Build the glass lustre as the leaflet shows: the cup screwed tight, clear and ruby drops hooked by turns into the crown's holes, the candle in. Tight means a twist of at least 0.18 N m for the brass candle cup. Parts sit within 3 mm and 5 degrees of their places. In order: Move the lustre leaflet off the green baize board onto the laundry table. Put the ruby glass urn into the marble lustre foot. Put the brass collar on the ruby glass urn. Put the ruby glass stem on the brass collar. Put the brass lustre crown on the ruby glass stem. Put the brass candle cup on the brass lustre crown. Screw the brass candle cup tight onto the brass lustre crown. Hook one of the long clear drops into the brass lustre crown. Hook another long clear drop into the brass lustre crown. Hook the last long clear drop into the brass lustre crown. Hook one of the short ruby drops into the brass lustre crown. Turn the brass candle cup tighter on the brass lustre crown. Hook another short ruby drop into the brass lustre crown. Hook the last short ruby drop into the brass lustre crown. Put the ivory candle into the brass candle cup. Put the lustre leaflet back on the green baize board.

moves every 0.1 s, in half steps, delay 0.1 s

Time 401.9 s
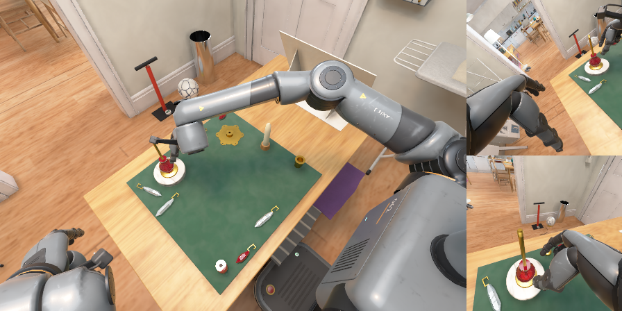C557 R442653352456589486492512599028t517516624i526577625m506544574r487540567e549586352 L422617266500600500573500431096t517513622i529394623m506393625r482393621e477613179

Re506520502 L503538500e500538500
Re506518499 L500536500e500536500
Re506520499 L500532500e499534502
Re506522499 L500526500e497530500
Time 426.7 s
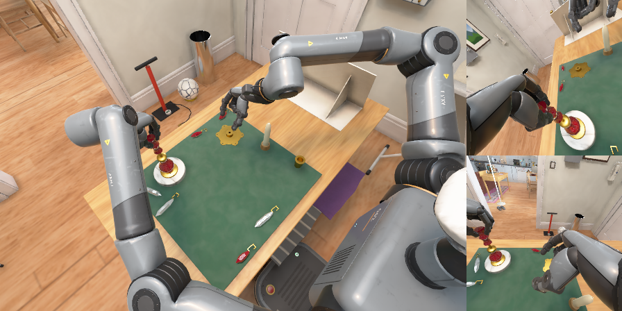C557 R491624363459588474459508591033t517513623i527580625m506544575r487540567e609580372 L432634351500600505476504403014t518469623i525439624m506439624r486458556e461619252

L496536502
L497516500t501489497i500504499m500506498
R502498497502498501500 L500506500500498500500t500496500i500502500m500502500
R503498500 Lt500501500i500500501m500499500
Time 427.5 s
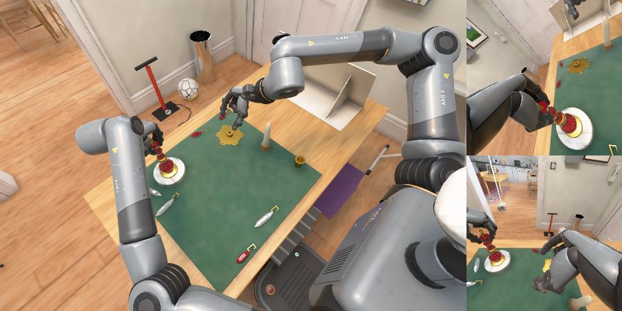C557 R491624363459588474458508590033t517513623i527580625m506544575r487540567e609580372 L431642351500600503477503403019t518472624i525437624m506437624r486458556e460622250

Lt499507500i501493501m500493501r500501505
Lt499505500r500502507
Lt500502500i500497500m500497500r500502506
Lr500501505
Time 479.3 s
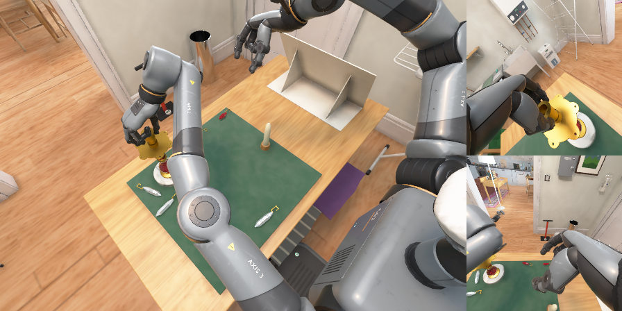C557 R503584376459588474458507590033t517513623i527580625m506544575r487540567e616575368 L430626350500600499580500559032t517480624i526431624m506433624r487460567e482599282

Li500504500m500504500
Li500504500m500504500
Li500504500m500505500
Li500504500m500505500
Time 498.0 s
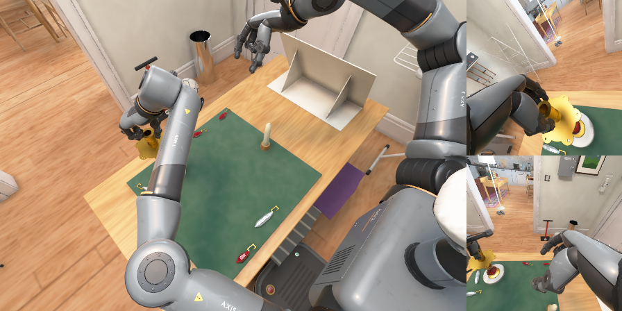C557 R503584376459588474458507590033t517513623i527580625m506544575r487540567e616575368 L431626351500600500600500501040t517481624i526425625m506425625r487460566e466599260

L501502498498436499500t500498500i500503500m500502500
L501500498498462499500t500495500i499506500m500506500
Li499506500
Lt500496500i499506500m500506500
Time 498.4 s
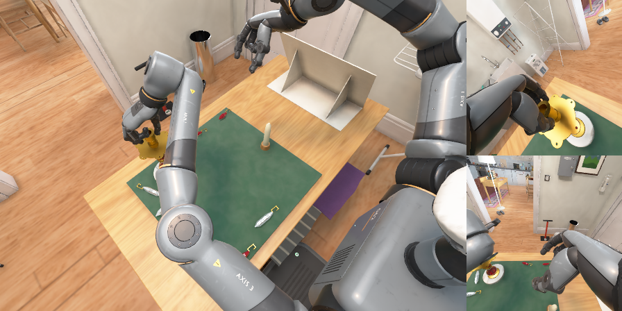C557 R503584376459588474458507590033t517513623i527580625m506544575r487540567e616575368 L431626351501600500591500540033t517478624i526430625m506429625r487460566e474599274

Lt500499500i499506500m500506500
Lt500501500i499506500m500506500
Li500502500m500506500
Lt500495499i500503499m500502499
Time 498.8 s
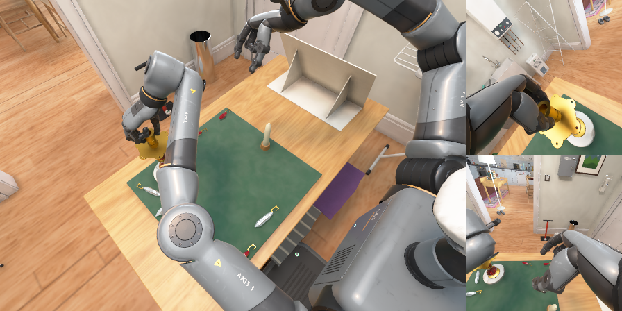C557 R503584376459588474458507590033t517513623i527580625m506544575r487540567e616575368 L431626351500600499591500540027t517478624i525435625m506435625r487460566e475599274

Lt501483496i499508497m500505497r500500498
Lt502476494i499511497m500508496r500500497
Lt502478494i499511497m500509496
L501502498500514500500i499512496m500510496r500500497e487494483
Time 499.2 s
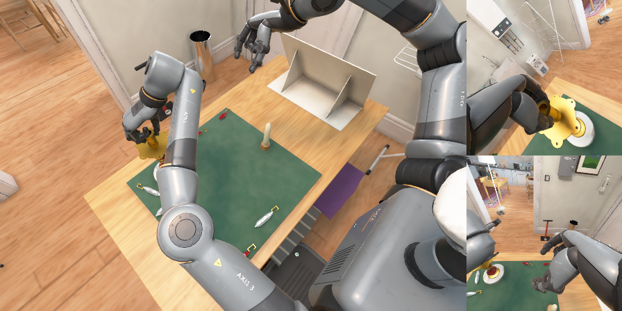C557 R503584376459588474458507590033t517513623i527580625m506544575r487540567e616575368 L431626351500600499592500540023t517476623i525436625m506436625r487460564e475599274

L500504500500530500500t502478494r500500497
L500504500500552500500t502477494i499513496
L500504503500570500500t502474492i499514495m500512495r500500497
L500504503501578498500t502472491i499516495m500513495
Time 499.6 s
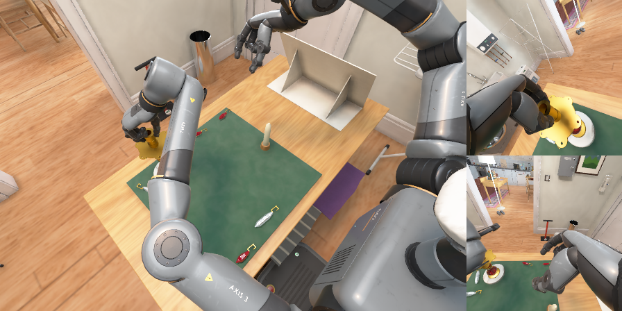C557 R504584376459588474458507590033t517513623i527580625m506544575r487540567e616575368 L431626351500600499599500513023t517475623i525436625m506437624r487460561e470599267

L502504501501580498500r500499497e466504427
L502504501501582498500
L502502501500582500500m500513494r500499498
L503502502500582500500
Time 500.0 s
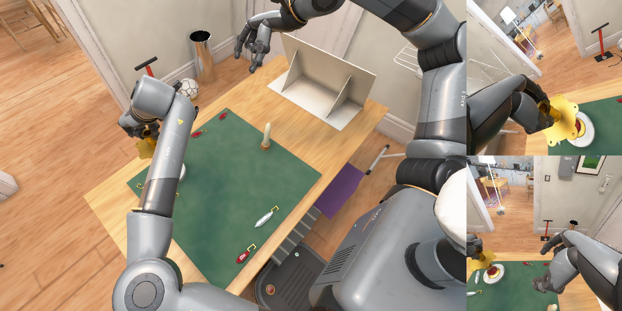C557 R503584376459588474458507590033t517513623i527580625m506544575r487540567e616575368 L431626351500600499590499455023t518475623i525436625m506437625r487459558e463600253

L503502502501580498500
L503502502501580498500
L505502503503580500500e495508487
L505502503503568500500
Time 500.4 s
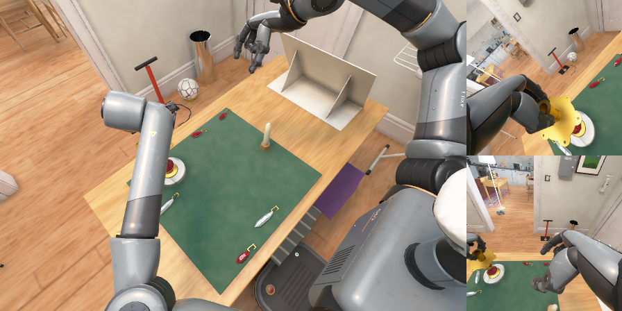C557 R503584375459588474458507590033t517513623i527580625m506544575r487540567e616575368 L431627351500600499549499413022t520475623i525435625m506438624r487458557e460603245

L506502502500552500500t497473490i499517494m500511495r500499499
L506502502500530500500
L503502500500512500500
Lt495473491
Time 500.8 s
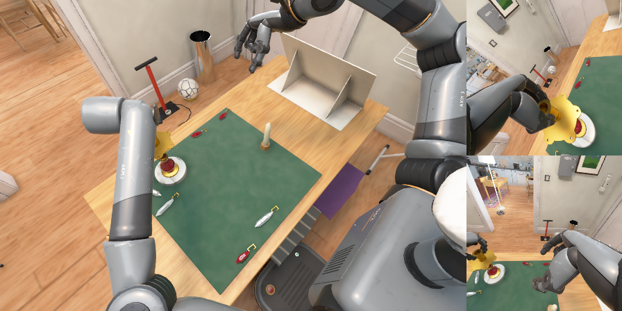C557 R503584376459588474458508590033t517513623i527580625m506544575r487540567e616575368 L432627352500600500520500402022t522474623i525435625m506438624r486457556e460604245

hold
L501502498498502499500t494474491i499518494
hold
Lt495477493i499516495m500509496
Lt498490498i500507499m500504499
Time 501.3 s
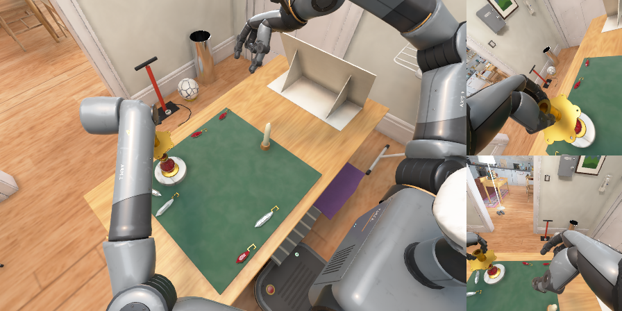C557 R503584376459588474458507590033t517513623i527580625m506544575r487540567e616575368 L432627352500600500520500402022t521474623i525435625m506438624r486457556e460604245

Lt504500500i500499500m500499500
Lt503501500
Lt502502500i500499500m500498500
Lt501502500i500499500m500498500
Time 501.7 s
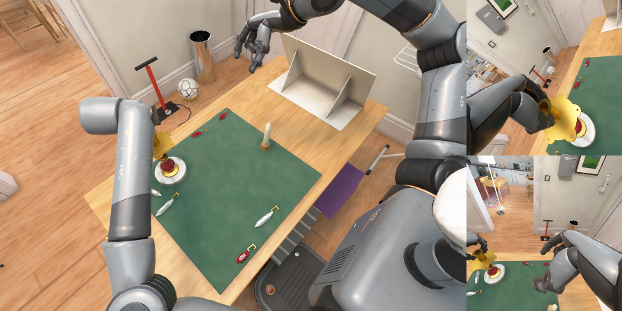C557 R503584376459588474458507590033t517513623i527580625m506544575r487540567e616575368 L432627351500600500519500402025t521476623i525432626m506436624r486457556e460604245

Lt501504500i500496500m500495500r500500501
Lt498508500i501490499m500488500r500501505
Lt497505500i501493499m500488500r500503506
Lt496502500m500493500r500502507
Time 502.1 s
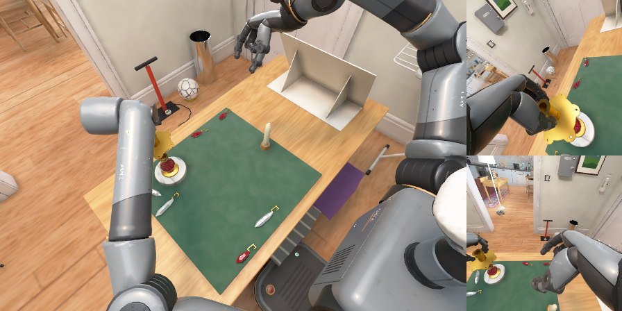C557 R503584376459588474458507590033t517513623i527580625m506544575r487540567e616575368 L432627351500600499519499402035t521480623i526427625m506430624r487458558e460604245

Lm500499500r500501505
Lr500500504
Lt499500500
hold
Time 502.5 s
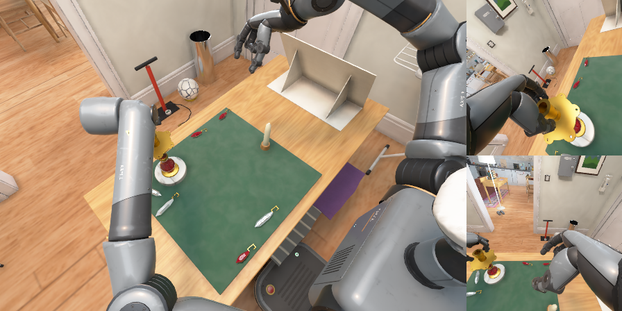C557 R503584376459588474458507590033t517513623i527580625m506544575r487540567e616575368 L432627351500600499519499402043t517482623i526423625m506424624r487460566e460604245

Lr500500501
hold
L500496503
L503492507t500499500i500502500m500501500
Lt500495500i500505500m500505500
hold
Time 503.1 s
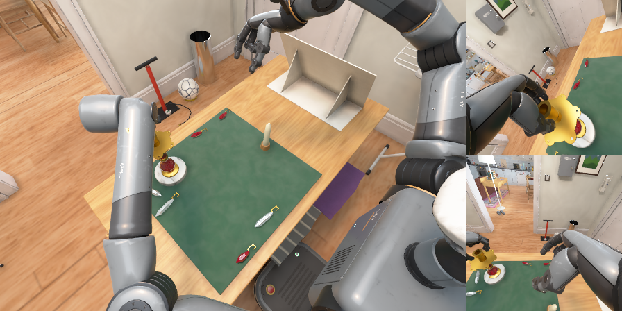C557 R503584376459588474458507590033t517513623i527580625m506544575r487540567e616575368 L432626352500600499519499402041t517482623i526425625m506424624r487460567e460604246

L500498500t500496500i500505500m500505500
Lt500501500i500505500m500505500
Li500505500m500505500
Li500505500m500505500
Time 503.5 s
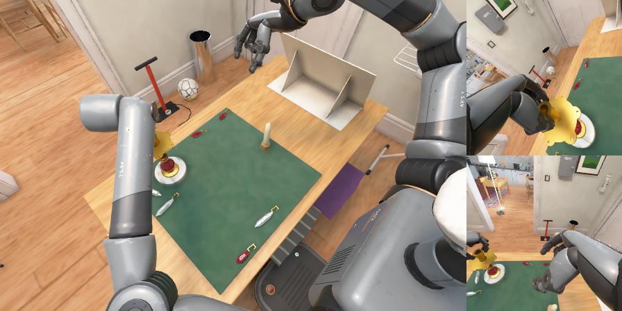C557 R503584376459588474458507590033t517513623i527580625m506544575r487540567e616575368 L432626352500600499519499402032t517479624i526431625m506431624r487460567e460604246

Li500505500m500505500
Li500505500m500505500
Li499505500m500505500
Lt500497500i500502500m500501500
Lt501485497i499507497m500505497r500500498
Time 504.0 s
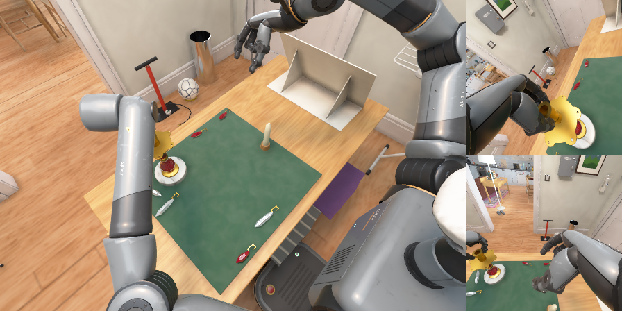C557 R503584376459588474458507590033t517513623i527580625m506544575r487540567e616575368 L432626353500600499519499402027t517481624i525437625m506438625r487460567e460604247

Lt502474493i499512495m500510495r500500497
Lt503469491i499515495m500513494
Lt503471491i499515495r500500497
Lt503471491i499516495m500514494r500500497
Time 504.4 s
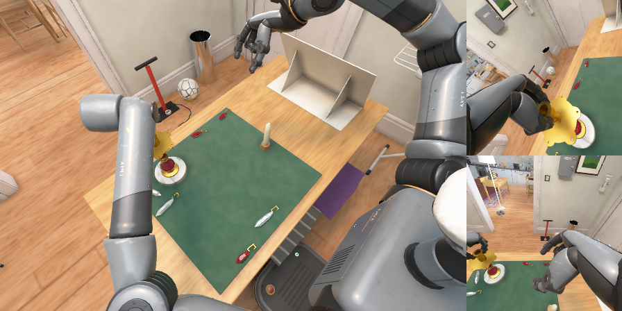C557 R503584376459588474458507590033t517513623i527580625m506544575r487540567e616575368 L432626352500600499519499402023t516477623i525437625m506438624r487460564e460604246

Li499516494r500500497
Lr500500497
hold
Lr500499497
L500492497503500502500
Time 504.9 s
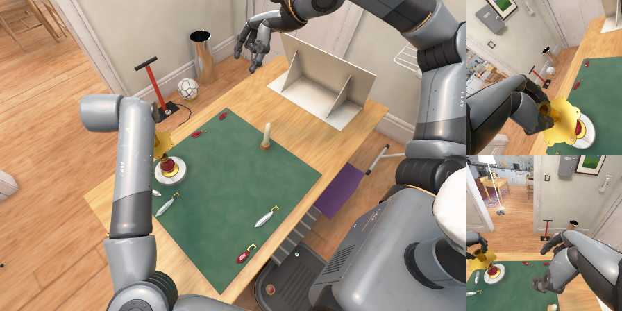C557 R503584376459588474458507590033t517513623i527580625m506544575r487540567e616575368 L432626352500600500519500402023t516477623i525438625m506438624r487460560e460604246

L501484496508500503500
L507476497506498502500r500499499
L516468499503494502500
L540468502503486502500
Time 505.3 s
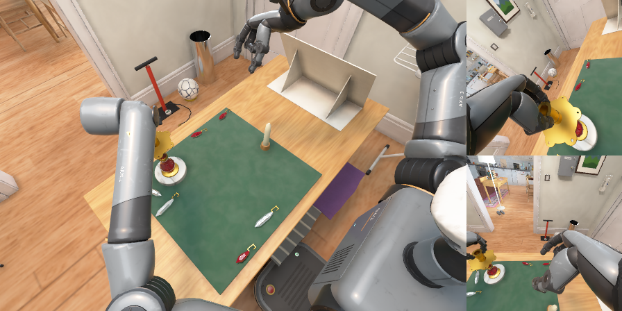C557 R503584376459588474458508590033t517513623i527580625m506544575r487540567e616575368 L432625352499600503519503402023t516477623i525438625m506438625r487459557e460604244

L563472501502478501500
L573468498500474500500
L572470499500474500500
L570480501500474500500
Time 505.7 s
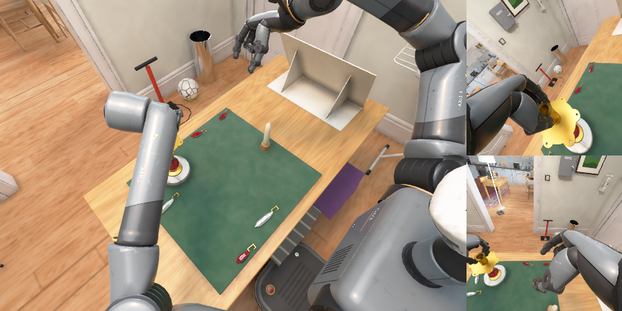C557 R503584376460588474458508590033t517513623i527580625m506544575r487540567e616575368 L442623353498600503534504406023t516477623i525438625m506438625r487458557e460603241

L569488500500474500500
L567486499500474500500e505486511
L567486499500474500500e507482515
L569486500500474500500e509480521
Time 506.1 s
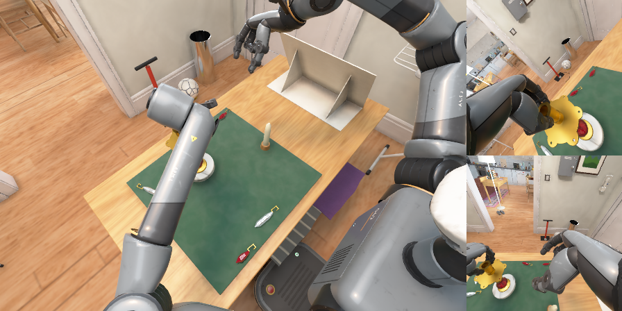C557 R503584376460588474458508590033t517513623i527580625m506544575r487540567e616575368 L457622353497600503551504414023t516477623i525438625m506438625r487458557e460600243

L569488500500474500500e510482527
L566488500500474500500e511484533
L566488500498476499500e513486536
L549494500498482499500e511488525
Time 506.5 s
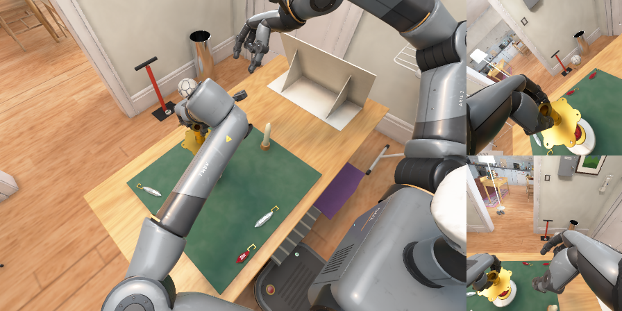C557 R503584376460588474458508590033t517513623i527580625m506544575r487540567e616575368 L470622353496600503567505426023t516477623i525438625m506438625r487458557e462597248

L526502499e505496511
L508504496498498499500e500500503
L501502496497498498500e500502503
L498502496495500497500e500502503
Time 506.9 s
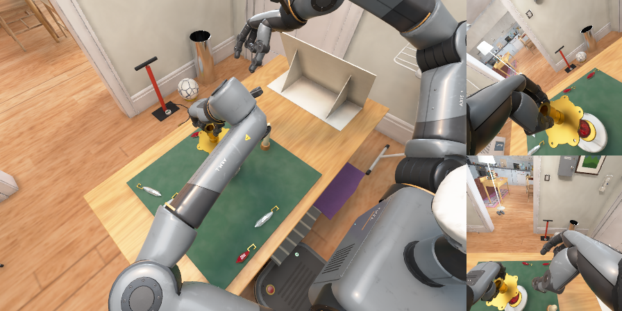C557 R503584376459588474458508590033t517513623i527580625m506544575r487540567e616575368 L477624354497600502573504432023t516477623i525438625m506438625r487458557e463597252

L500516497495500497500t503475493i499513496m500511495r500499499e500502503
L498518499495500497500t501489498i500505499m500505498r500499500
Lt500501500i500499500m500499500r500501500
Li500499500m500498500r500501501
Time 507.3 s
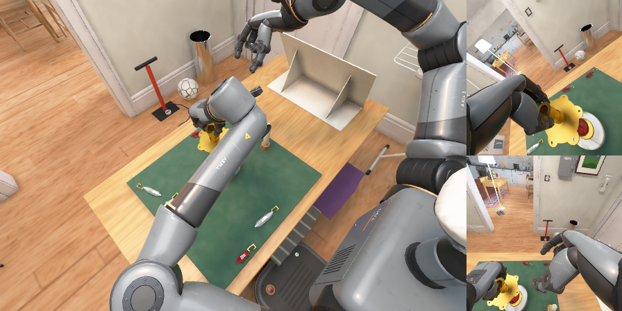C557 R504584376459587474458507590033t517513623i527580625m506544575r487540567e616575368 L478624354499600501573502432023t517478624i525438625m506438624r486457556e464597252

L493514495t499501500i500498500
Lt500501500i500498500m500497501
Lt500505500i501491500m500490500r500501504
Lt500509500i501486500m500485500r500501505
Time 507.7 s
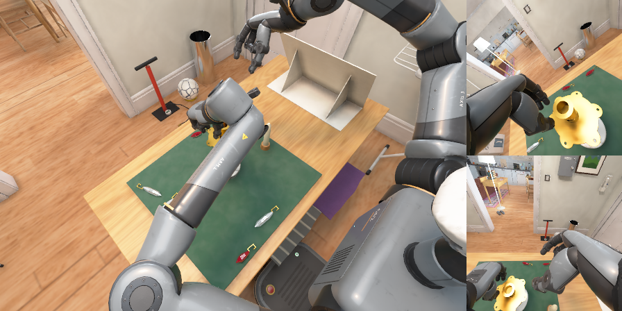C557 R503584376459588474458508590033t517513623i527580625m506544575r487540567e616575368 L477626353499600499573500432028t516480624i525435625m506436625r487458557e463597252

Lt500508500i501487500m500486500r500501506
Lt500503500m500492500r500501505
Lr500500504
hold
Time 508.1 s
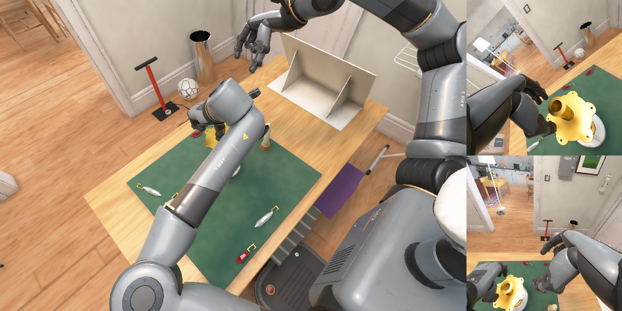C557 R503584376459588474458507590033t517513623i527580625m506544575r487540567e616575368 L477626353499600499573500432051t516488624i526421625m506421625r487460564e463597252

hold
hold
hold
L499492502t500501500i500499500m500499500
L499484502t500504500i500496500m500496500
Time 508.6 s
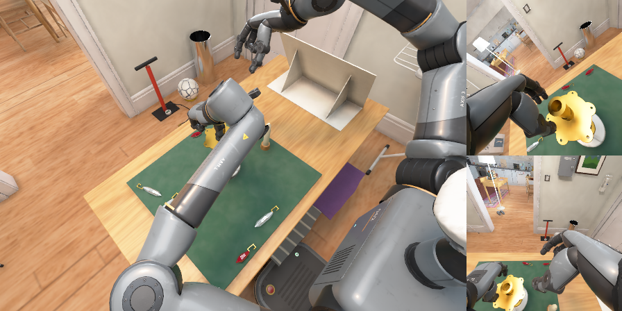C557 R503584376459588474458507590033t517513623i527580625m506544575r487540567e616575368 L477626353499600499573500432051t517487624i527420625m506420625r487459566e463597252

L499472502
L500462500501498498500
L500458500
L500462500502500501500
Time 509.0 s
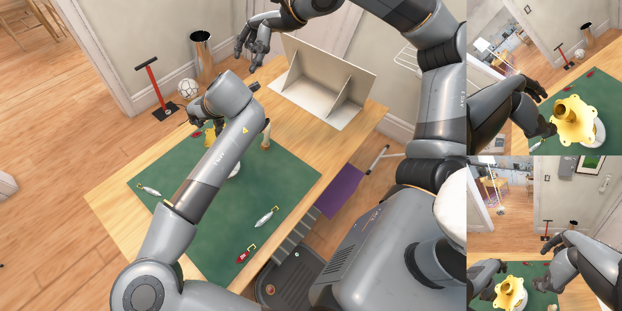C557 R503584376459588474458507590033t517513623i527580625m506544575r487540567e616575368 L477621354500600499574500432058t516490624i527417625m506416625r487459566e464595253

L500478500
hold
hold
hold
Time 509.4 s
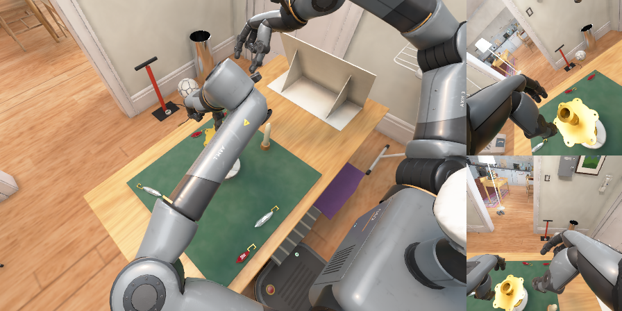C557 R503584376459588474458507590033t517513623i527580625m506544575r487540567e616575368 L477616354499600500574500432058t516490624i527416625m506416625r487459566e465593254

Li500499500m500501500
Lt500505501i500493501m500511496
Lt500513500i501486500m500530481
Lt501519499i502483499m500535463
Lt501517498i502486498m500526461
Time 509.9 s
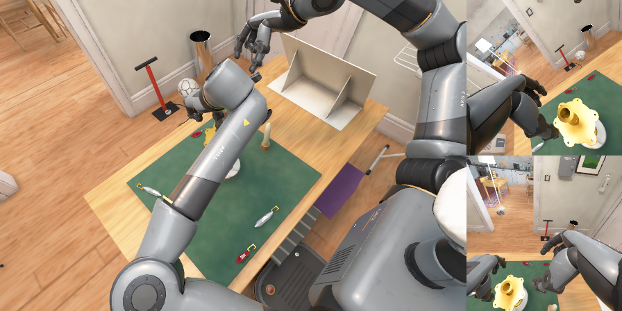C557 R503584376459588474458507590033t517513623i527580625m506544575r487540567e616575368 L477616354499600500574500432061t516499624i528406625m506439612r487459566e465593254

hold
Lt500504499m500503490
Lm500501494
Lm500500495
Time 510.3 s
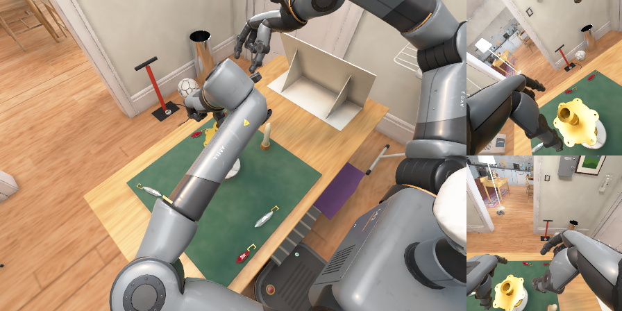C557 R503584376459588474458507590033t517513623i527580625m506544575r487540567e616575368 L477616354499600500574500432071t517513622i529395624m506457579r487459566e465593254

hold
L492500497499496494500t500495502i499510502
L476500493498490486500t500489502i499516501
L450506487496478478500i499514499
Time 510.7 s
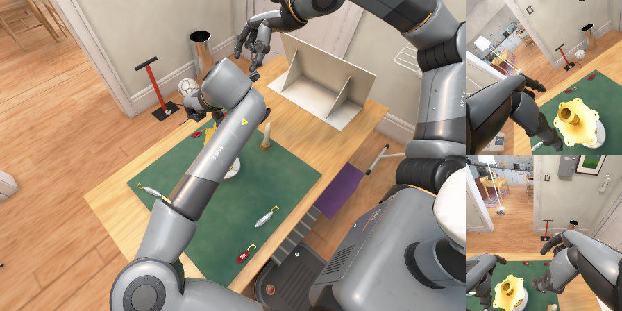C557 R504584376459588474458507590033t517513623i527580625m506544575r487540567e616575368 L476616354502600499575498434066t517510623i528401625m506457575r487459566e465593254

L423518480494464467500t499490500i499510493
L407536478491450461500t500491496i500510487e495512497
L402554482487438464500t500489490i499511486
L406570484484430471500t500488485i499510491
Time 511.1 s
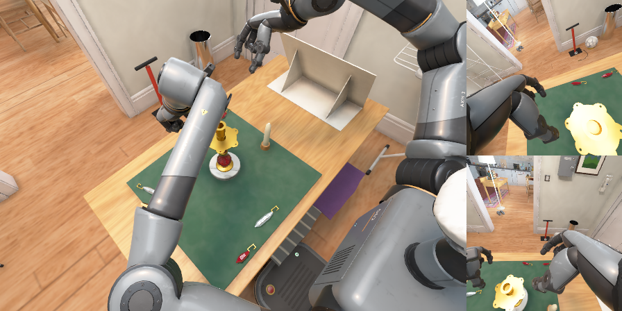C557 R503584376459588474458507590033t517513623i527580625m506544575r487540567e616575368 L460621350527596499588475460042t517496622i527419615m506457575r487459566e464596252

L413582484483426478500t500489488i499510497
L422588481483424486500t500489493i500503499
L429596476483422493500t500493499i500501500
L434598472484422501500t500496498i499506498m500500499e504534522
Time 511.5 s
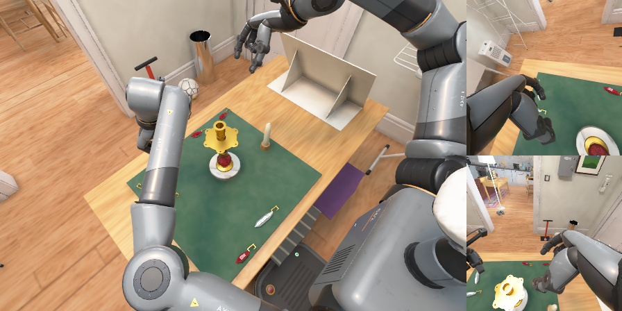C557 R503584376459588474458507590033t517513623i527580625m506544575r487540567e616575368 L442639346541591507590459516023t517481608i526428609m506457575r487459566e464602258

L439600469485422504500t500500499i500502500m500499500e505532521
L445600463485422507500t500498499i500501500
L450600460487422511500i500502500
L455594456489424512500t501492498i500509497m500500497r500500498
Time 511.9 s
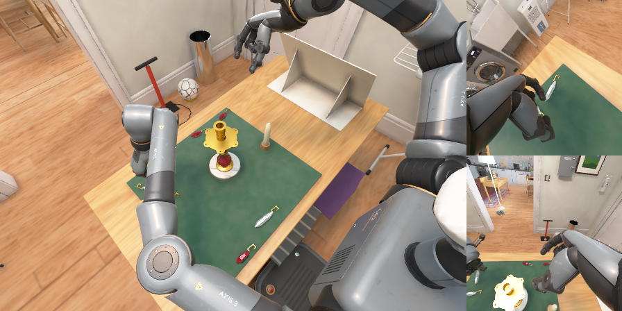C557 R503584376459588474458507590033t517513623i527580625m506544575r487540567e616575368 L429661339530594518565466568019t517478607i526431609m506456575r487459566e465610263

L461586455490432510500t500500501i500501500m500501500r500500501
L469568461491446509500t500500501i500496501
L480548473494462508500m500500502
L490526486497478505500
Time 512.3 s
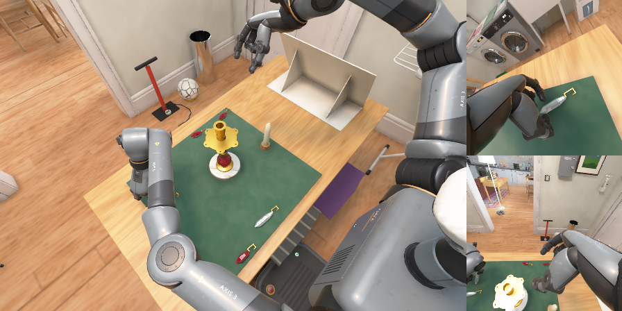C557 R503584376459588474458507590033t517513623i527580625m506544575r487540567e616575368 L420678331514597522529475592015t517476608i526432608m506457575r487459567e466619265

L497510493
L498500499499498502500
hold
hold
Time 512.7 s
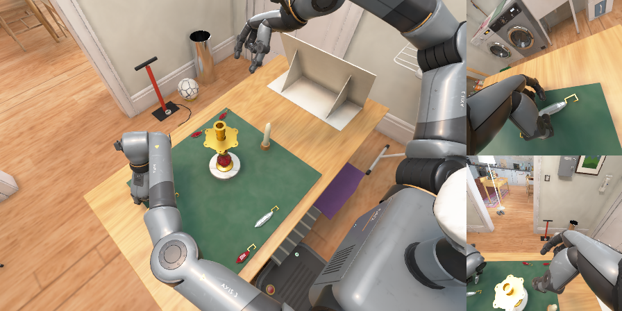C557 R503584376459588474458507590033t517513623i527580625m506544575r487540567e616575368 L419680330510597522523476594016t517476608i526431609m506456575r487459567e467621266

hold
L500510500
L500520500500498500500
L500522500
L500518500
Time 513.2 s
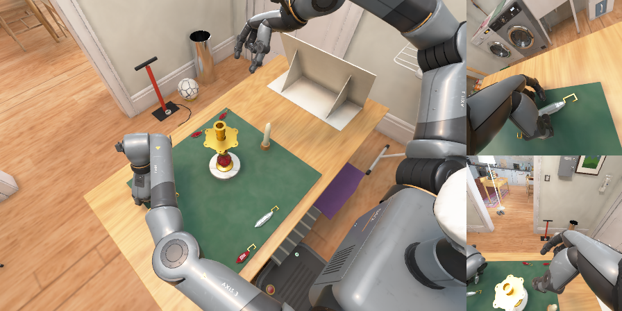C557 R503584376459588474458507590033t517513623i527580625m506544575r487540567e616575368 L419683330510597522522477595016t517476608i526431609m506456575r487459567e467622266

L500518500
L500516500
L500510500
hold
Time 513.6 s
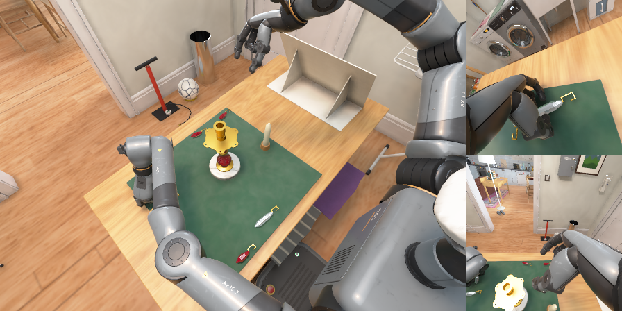C557 R504584376459588474458507590033t517513623i527580625m506544575r487540567e616575368 L419686330510597522522477595016t517476608i526431608m506456575r487459567e468624267

Li500500501
Lt500497500i500502501
Lt500495500i500504501
Li500504501
Li500505500
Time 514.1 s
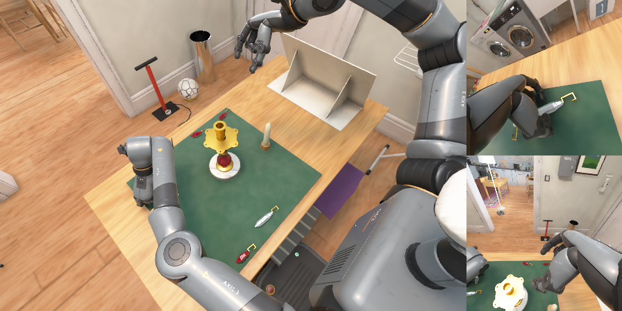C557 R504584376459588474458507590033t517513623i527580625m506544575r487540567e616575368 L419686330509597521522477595013t517474608i526433609m506456575r487459567e468624267

Lt500503500i500505500
Li500505500
Li500505500
Li500505500
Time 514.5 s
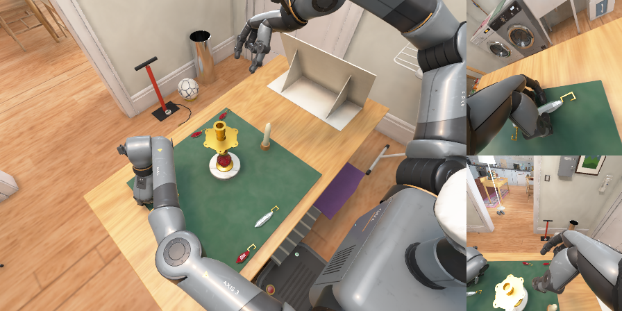C557 R504584376459588474458507590033t517513623i527580625m506544575r487540567e616575368 L419686330509597521522477595011t517474608i525438609m506456575r487459567e468624267

Li500505500
Li500505500
Li500505500
Li500505500
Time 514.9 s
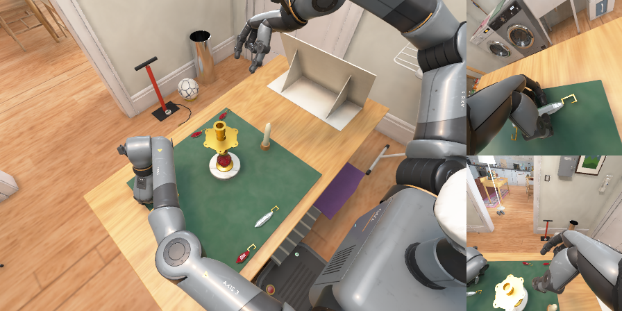C557 R503584376459588474458507590033t517513623i527580625m506544575r487540567e616575368 L419686330509597521522477595009t517475608i525444609m506456575r487459567e468624267

Lt500498499i500501499m500500499r500500499
Lt500495498i500502498m500500497r500500497
hold
Lt501495498i500503498m500500497r500500497
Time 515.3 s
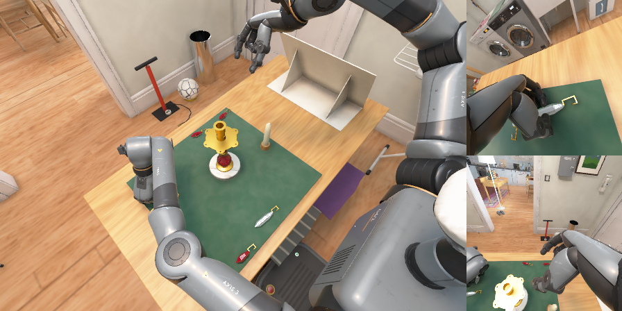C557 R503584376459588474458507590033t517513623i527580625m506544575r487540567e616575368 L419686330510597522523477595007t517474608i525446609m506456574r487459566e468624267

Lm500500497r500500497
Lm500500497r500500497
hold
L501500498t501498498m500500497r500500497
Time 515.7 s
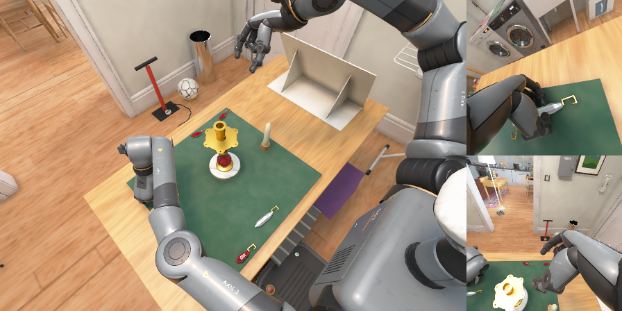C557 R504584376459588474458507590033t517513623i527580625m506544575r487540567e616575368 L419686330510597522523477595005t517472608i525445609m506456570r487459562e468624267

L501488498
L500472500e497482498
L499462502m500500497r500499499e497474500
L502464501
